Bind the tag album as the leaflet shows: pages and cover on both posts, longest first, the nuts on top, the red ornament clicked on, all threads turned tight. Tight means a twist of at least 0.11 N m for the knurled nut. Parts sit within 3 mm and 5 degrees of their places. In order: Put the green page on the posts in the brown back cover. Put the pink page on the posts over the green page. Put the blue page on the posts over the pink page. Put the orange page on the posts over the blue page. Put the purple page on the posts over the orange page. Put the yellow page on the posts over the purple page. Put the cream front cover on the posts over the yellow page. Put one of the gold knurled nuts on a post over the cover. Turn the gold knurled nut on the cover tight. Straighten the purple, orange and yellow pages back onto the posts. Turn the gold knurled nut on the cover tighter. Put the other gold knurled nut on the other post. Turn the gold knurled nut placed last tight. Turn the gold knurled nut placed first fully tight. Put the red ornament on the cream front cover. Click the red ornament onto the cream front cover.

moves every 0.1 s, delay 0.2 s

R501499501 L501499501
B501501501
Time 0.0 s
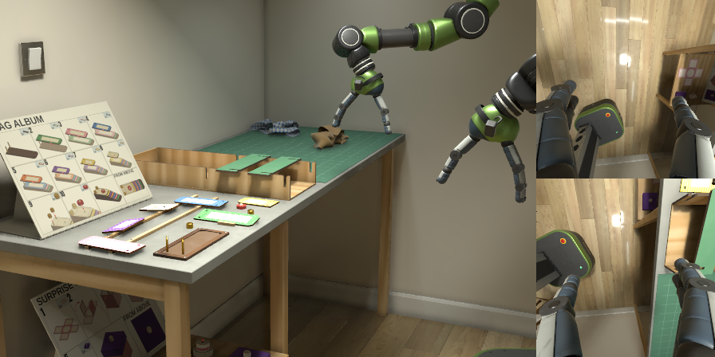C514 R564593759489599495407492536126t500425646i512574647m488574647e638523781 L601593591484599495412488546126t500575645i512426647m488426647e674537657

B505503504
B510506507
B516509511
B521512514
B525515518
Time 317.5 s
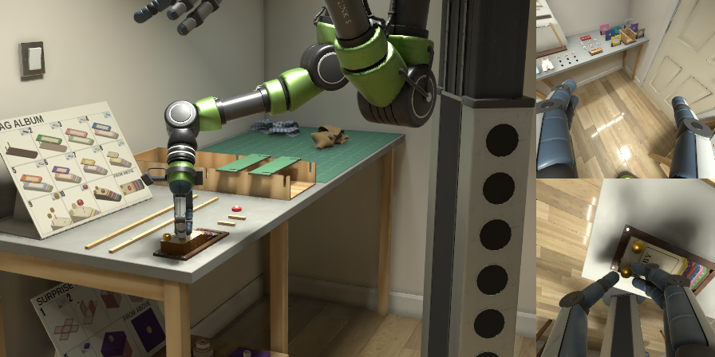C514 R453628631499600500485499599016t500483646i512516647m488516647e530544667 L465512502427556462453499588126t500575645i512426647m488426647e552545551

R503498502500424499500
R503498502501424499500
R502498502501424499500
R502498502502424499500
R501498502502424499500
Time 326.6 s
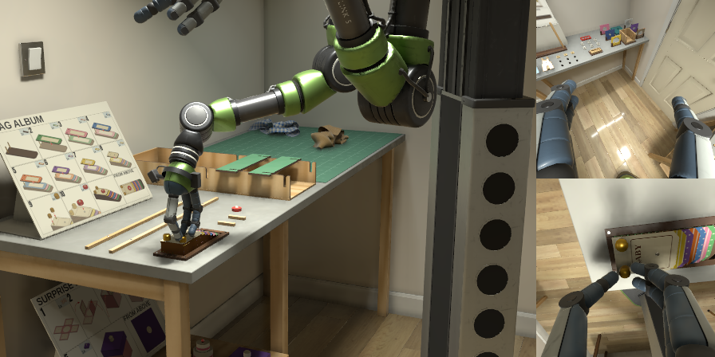C514 R453628631500600501534499594017t500482646i512516647m488516646e540545668 L465512502427556462453499588126t500575645i512426647m488426647e552545551

R501498500499424499500
R502498501499424499500
R502499501500424499500
R503499502500424499500
R502498502501424499500
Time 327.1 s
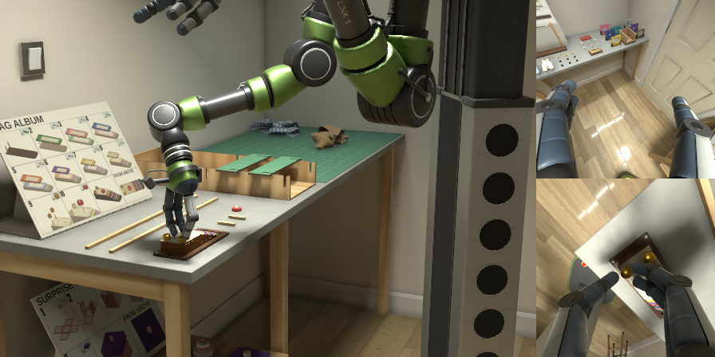C514 R453628631498600500436499577018t500482645i512517646m488517646e523541665 L465512502427557462453499588126t500575645i512426647m488426647e552545551

R502498502501424499500
R502498502502424499500
R502498502502425499500
R502499502502425500500
R501499502502424500500
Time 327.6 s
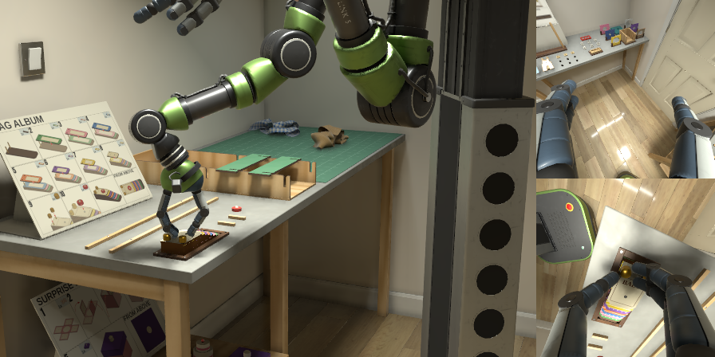C514 R453628631499600498401499484018t500482645i512517646m488517646e511536657 L465512502427557462453499588126t500575645i512426647m488426647e552545551

R501499502502424500500
R500498502501424500500
R500499502501424501500
R500499502501424501500
R500499502501424501500
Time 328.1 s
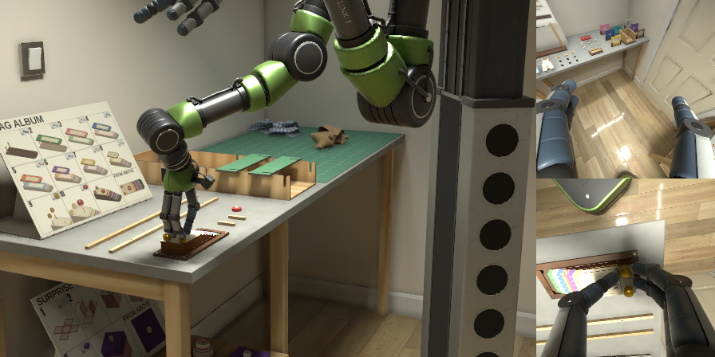C514 R453628632500600498464498407018t500482645i512517646m488517646e516537653 L465512502427557462453499588126t500575645i512426647m488426647e552545551

R500499501501424502500
R500499501501424502500
R500499501501424502500
R500499500500426502500
R500500500500429503500
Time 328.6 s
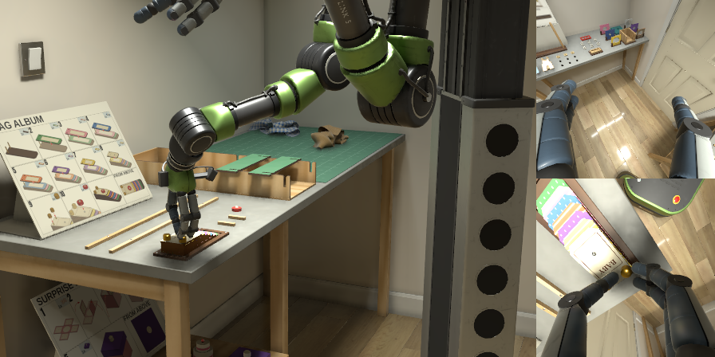C514 R453628632502600499562498422018t500482645i512517646m488517646e531543660 L465512502427557462453499588126t500575645i512426647m488426647e552545551

R500501500499434503500
R499503500499441503500
R499504500498452503500
R499506500499466502500
R499505500499479502500
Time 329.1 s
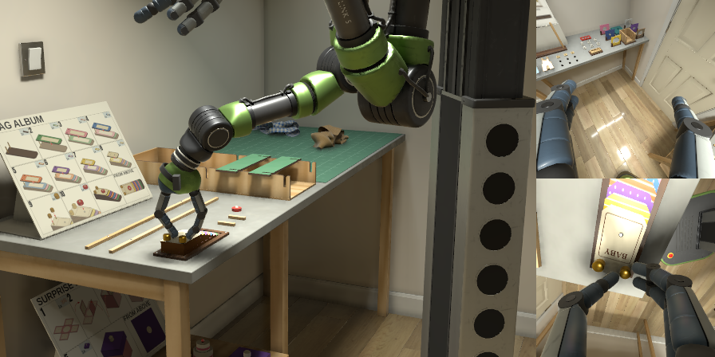C514 R453629631502600500600498503018t500482645i512517646m488517646e543545667 L465512502427556462453499588126t500575645i512426647m488426647e552545551

R499504500499489501500
R500502501
hold
hold
hold
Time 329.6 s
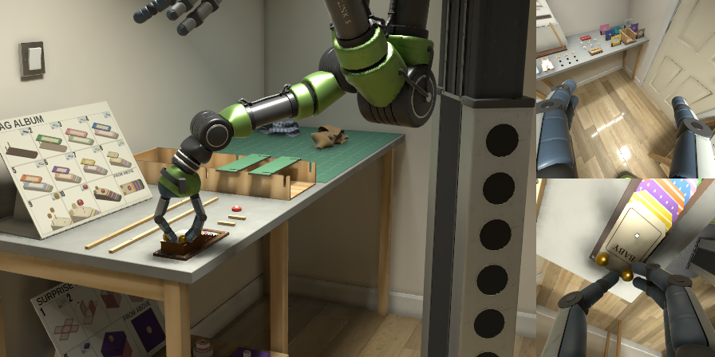C514 R452631631500600500596500527018t500482645i512517646m488517646e544546668 L465512502427557462453499588126t500575645i512426647m488426647e552545551

hold
Rt500504500i500495500m500495500
hold
Rt500504500
Rt500504500i500495500m500495500
Rt500504500i500495500m500499500
Rt500501499i500499499
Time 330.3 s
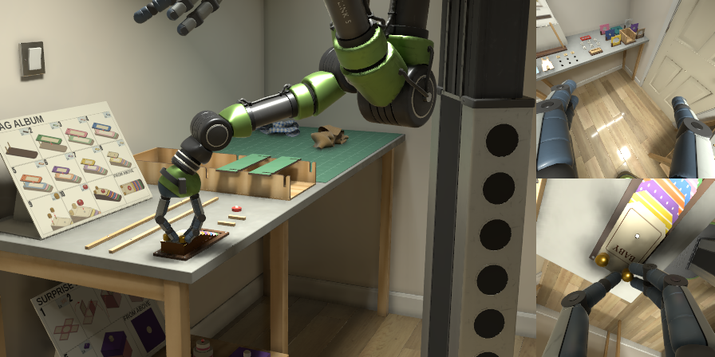C514 R452631631500600499596500527008t500486645i512512646m488512647e544546668 L465512502427557462453499588126t500575645i512426647m488426647e552545551

Rt500504498i500497498m500496498
hold
R501499501500501500500i500497499
R501499501500506500500m500497499
R501499501500514500500
R501499501500524500500
R501499501500534500500
R501499501500544500500
R500499502501552500500
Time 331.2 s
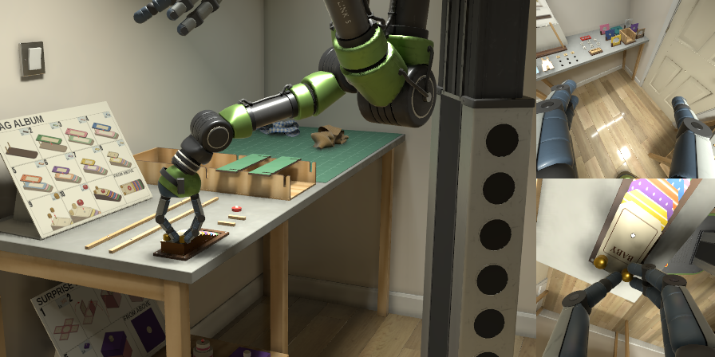C514 R453631631501600499599499515008t500487645i512511646m488512646e544546668 L465512502427557462453499588126t500575645i512426647m488426647e552545551

R500499502501559501500t500505498m500496499
R500499502501563501500i500497499
R501499502501566501500
R501499502501567501500
R501499501501567500500
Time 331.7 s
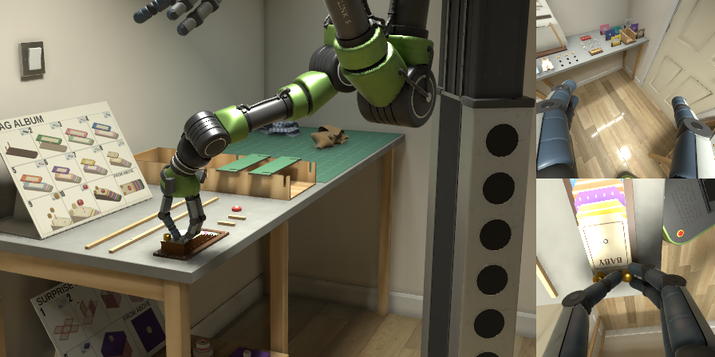C514 R453631632501600499585499448008t500487645i512511646m488512646e538545664 L465512502427557462453499588126t500575645i512426647m488426647e552545551

R501499501501567500500
R501499501501567499500
R501499501500566499500
R502499501500566499500
R502499501500567499500
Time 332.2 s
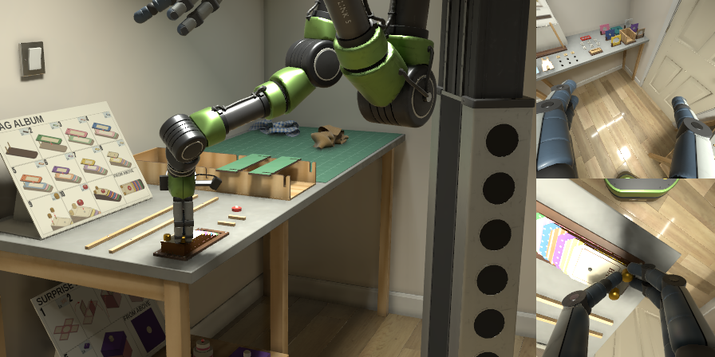C514 R453631632499600499510499401007t500487645i512511646m488512647e524540655 L465512502427556462453499588126t500575645i512426647m488426647e552545551

R502499501500567498500
R502499501500567498500
R502499500499567498500
R502499500499567499500
R501499500499567499500
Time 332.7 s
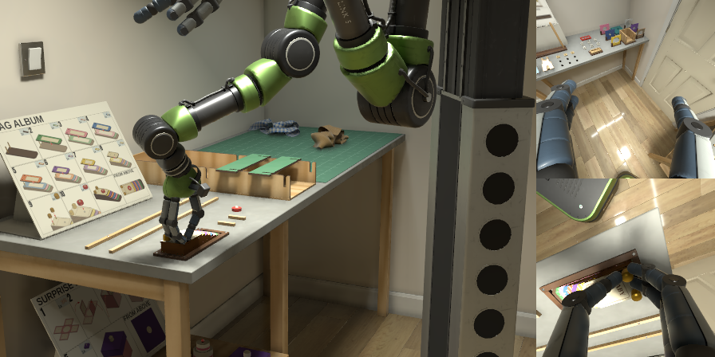C514 R453631632499600500427499431007t500487645i512511646m488512647e511535652 L465512502427557462453499588126t500575645i512426647m488426647e552545551

R501499500499567499500
R501499500499567499500
R501499500499567499500
R501499500499567499500
R500499500499567499500
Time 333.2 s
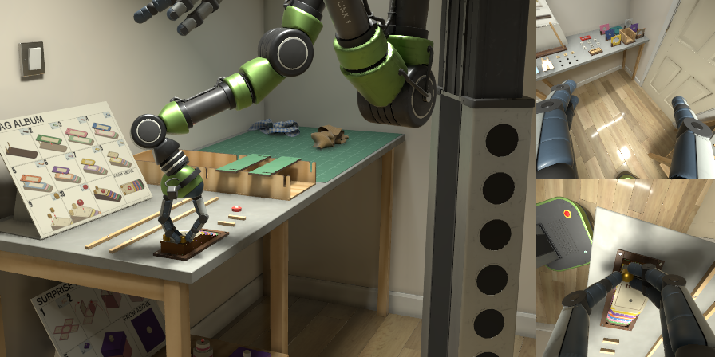C514 R453631631499600500401499516007t500487645i512511646m488512647e510536658 L465512502427557462453499588126t500575645i512426647m488426647e552545551

R500499500499567500500
R500499500499567500500
R500499500499567500500
R500499501499567500500
R500499501499567501500
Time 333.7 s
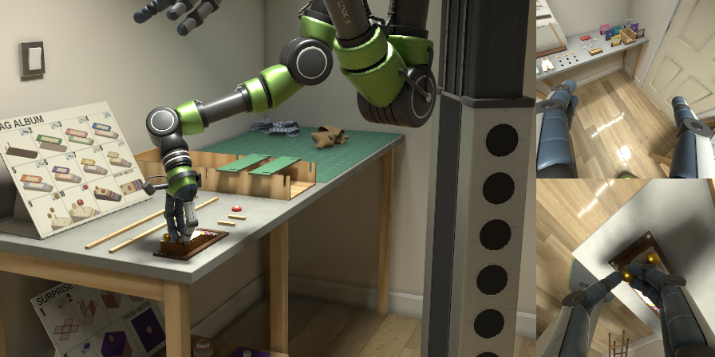C514 R453631631500600501453500588007t500487645i512511646m488512647e522541665 L465512502427557462453499588126t500575645i512426647m488426647e552545551

R500499501499566501500
R500499501500563502500
R499499501500559502500
R499499501500552502500
R499499501499544502500
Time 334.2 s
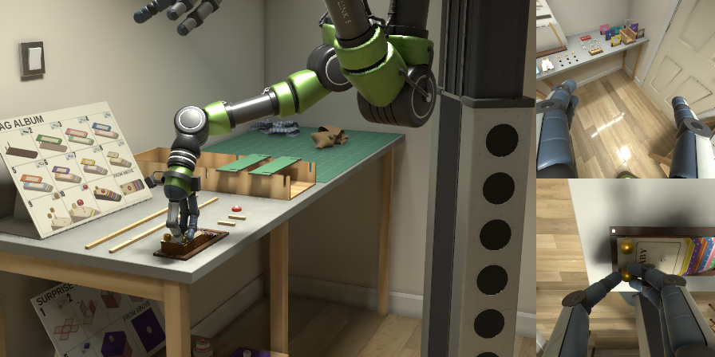C514 R453631631502600500541499591007t500486645i512511646m488511646e538545668 L465512502427557462453499588126t500575645i512426647m488426647e552545551

R499499501500533502500
R500499501500523502500
hold
hold
hold
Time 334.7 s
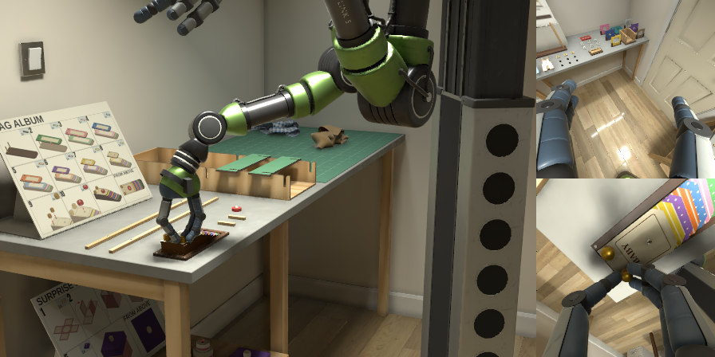C514 R453631631501600499584499554007t500487645i512511646m488511647e543546669 L465512502427557462453499588126t500575645i512426647m488426647e552545551

hold
hold
hold
R501499500500497500500t500503500i500499500m500497499
R501498500500492500500t500501500i500499500m500499500
R501496501500480500500t500499500i500501500m500501500
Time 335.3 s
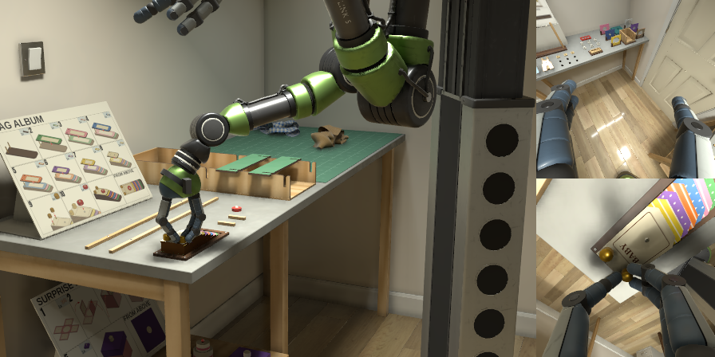C514 R453631631500600499587500550007t500487645i512511646m488511647e544546669 L465512502427557462453499588126t500575645i512426647m488426647e552545551

R501494501500468500500t500497500i500502500m500503500
R501492500500453500500i500503500m500503500
R501491500499441501500
R501492499499432501500
R501495499498427501500i500502500m500502500
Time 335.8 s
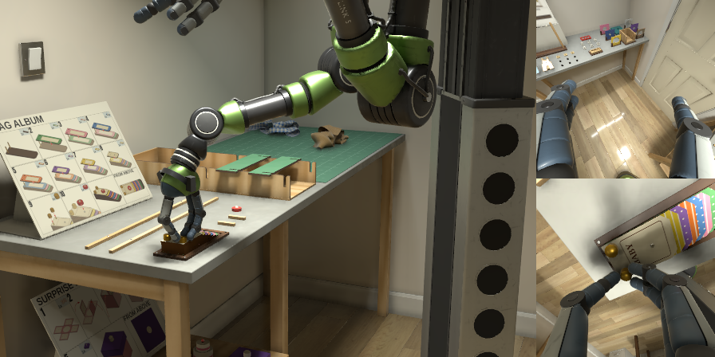C514 R453630631501600501568499574012t500484645i512513647m488513647e542545669 L465512502427556462453499588126t500575645i512426647m488426647e552545551

R501497499498425500500i500502500
R501498499498424500500t500499500i500502500
R501498500499424499500
R502498501500424499500
R503498501500424499500
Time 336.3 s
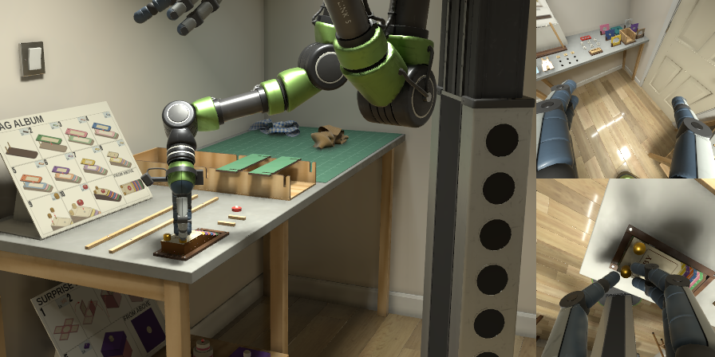C514 R453628631499600500477500597015t500483645i512516647m488516647e529543666 L465512502427557462453499588126t500575645i512426647m488426647e552545551

R503498502500424499500
R503498502501424499500
R502498503501424499500
R502499502502424499500
R501499502502424499500
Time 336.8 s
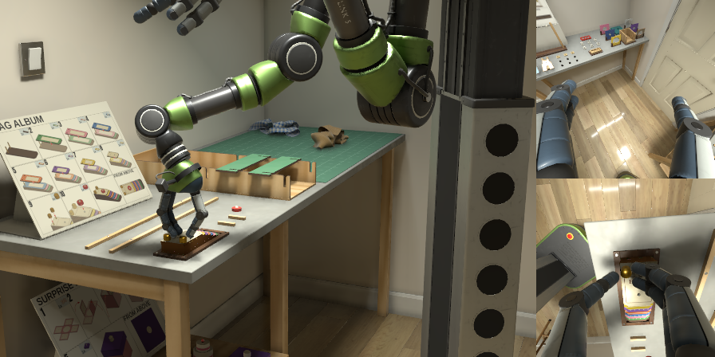C514 R453628631498600498404499529017t500482645i512516647m488516647e514538660 L465512502427557462453499588126t500575645i512426647m488426647e552545551

R501499502502424500500
R501499503502424500500
R501499503502424500500
R500498502502424501500
R500498502501424501500
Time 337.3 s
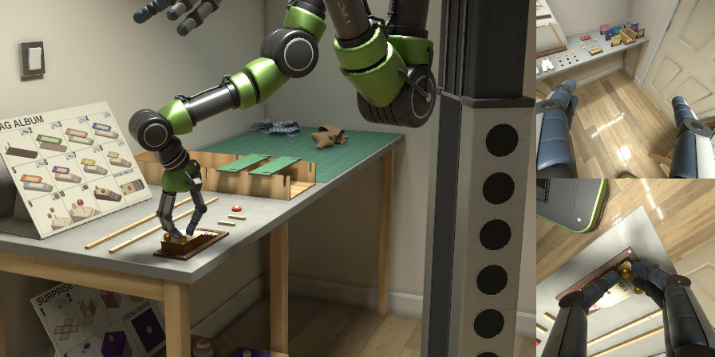C514 R453628632500600498426498432017t500482645i512516647m488516647e512536654 L465512502427557462453499588126t500575645i512426647m488426647e552545551

R500499502501424501500
R500499502501424501500
R500499501501424502500
R500499501501424502500
R500499500500424502500
